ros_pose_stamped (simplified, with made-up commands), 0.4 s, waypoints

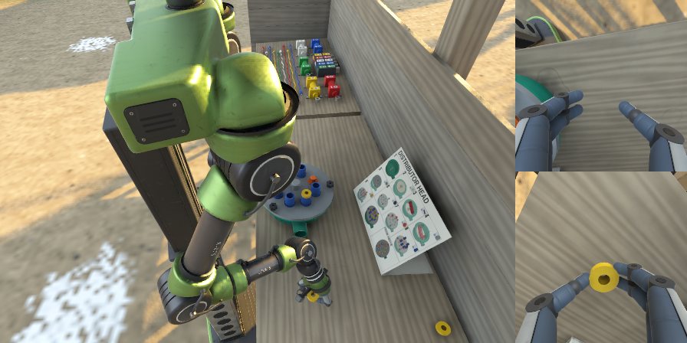R 225 -253 908, 1 0 -100, -49 87 0, 29, tips 0 -21 143, 12 25 146, -12 26 146. L 335 492 967, -1 -1 -100, 48 88 -1, 50, tips 0 34 146, 12 -33 146, -12 -33 147. Base. Camera 16 -561 1888, 13 68 -72, 96 -26 -7
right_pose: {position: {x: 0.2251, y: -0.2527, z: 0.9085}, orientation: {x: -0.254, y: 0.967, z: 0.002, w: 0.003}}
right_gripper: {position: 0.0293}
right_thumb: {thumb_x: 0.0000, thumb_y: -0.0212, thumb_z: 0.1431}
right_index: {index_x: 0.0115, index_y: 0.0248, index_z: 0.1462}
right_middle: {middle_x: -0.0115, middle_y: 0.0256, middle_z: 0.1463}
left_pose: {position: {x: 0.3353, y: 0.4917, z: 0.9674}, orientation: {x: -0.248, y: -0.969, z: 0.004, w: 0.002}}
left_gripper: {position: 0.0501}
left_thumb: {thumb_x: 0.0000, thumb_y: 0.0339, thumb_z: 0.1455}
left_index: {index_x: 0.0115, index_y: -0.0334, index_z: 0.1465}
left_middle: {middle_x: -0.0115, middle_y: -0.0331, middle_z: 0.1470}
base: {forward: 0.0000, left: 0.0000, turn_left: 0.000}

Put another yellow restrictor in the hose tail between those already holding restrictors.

right_pose: {position: {x: 0.2413, y: -0.1399, z: 0.9710}, orientation: {x: -0.493, y: 0.870, z: 0.017, w: -0.004}}
right_gripper: {position: 0.0149}
right_thumb: {thumb_x: 0.0000, thumb_y: 0.0128, thumb_z: 0.1251}
right_index: {index_x: 0.0115, index_y: -0.0072, index_z: 0.1322}
right_middle: {middle_x: -0.0115, middle_y: -0.0074, middle_z: 0.1324}
left_pose: {position: {x: 0.3356, y: 0.4912, z: 0.9676}, orientation: {x: -0.248, y: -0.969, z: 0.003, w: 0.002}}
left_gripper: {position: 0.0506}
left_thumb: {thumb_x: 0.0000, thumb_y: 0.0344, thumb_z: 0.1455}
left_index: {index_x: 0.0115, index_y: -0.0343, index_z: 0.1465}
